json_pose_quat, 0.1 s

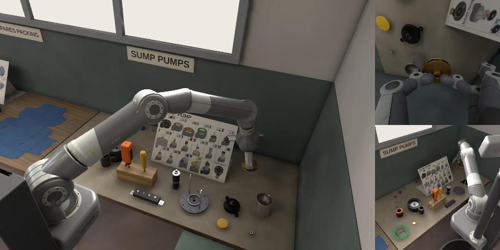R 627 -548 198, 5 -24 -97, 98 19 1, 12, tips 0 -20 159, 30 101 174, 0 16 160, -30 106 171. Base. Camera -296 -571 1029, 76 28 -59, 37 -93 4
{"arm": {"position": [0.627, -0.548, 0.198], "rotation": [0.098, 0.631, 0.766, -0.075], "gripper": 0.012, "thumb": [0.000, -0.020, 0.159], "index": [0.030, 0.101, 0.174], "middle": [0.000, 0.016, 0.160], "ring": [-0.030, 0.106, 0.171]}, "base": [0.000, 0.000, 0.000]}

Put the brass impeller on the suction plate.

{"arm": {"position": [0.601, -0.513, 0.241], "rotation": [0.094, 0.632, 0.766, -0.076], "gripper": 0.000, "thumb": [0.000, -0.014, 0.155], "index": [0.030, 0.099, 0.175], "middle": [0.000, 0.007, 0.155], "ring": [-0.030, 0.101, 0.174]}}
